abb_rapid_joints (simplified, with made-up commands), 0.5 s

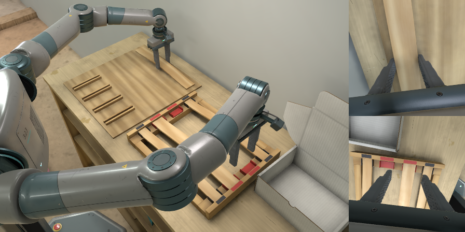R joints 106 21 -107 67 -72 86 -74, 738 -150 209, 0 -1 -100, -89 -46 0, 72. L joints 83 64 -93 68 -89 80 -60, 625 620 29, 0 0 -100, -90 -44 0, 52. Torso joints 725. Base. Camera 432 -721 1033, 12 69 -72, 97 -22 -5
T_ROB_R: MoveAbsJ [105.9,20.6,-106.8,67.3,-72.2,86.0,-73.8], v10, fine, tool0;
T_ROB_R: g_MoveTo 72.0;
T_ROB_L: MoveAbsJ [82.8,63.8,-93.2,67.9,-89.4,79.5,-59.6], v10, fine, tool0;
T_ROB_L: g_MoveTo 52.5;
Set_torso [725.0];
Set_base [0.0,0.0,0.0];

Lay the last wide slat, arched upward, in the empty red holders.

T_ROB_R: MoveAbsJ [106.0,20.7,-106.8,67.4,-72.2,85.9,-73.8], v10, fine, tool0;
T_ROB_L: MoveAbsJ [89.2,64.6,-91.2,71.3,-89.8,87.8,-57.0], v150, fine, tool0;
T_ROB_L: g_MoveTo 42.3;
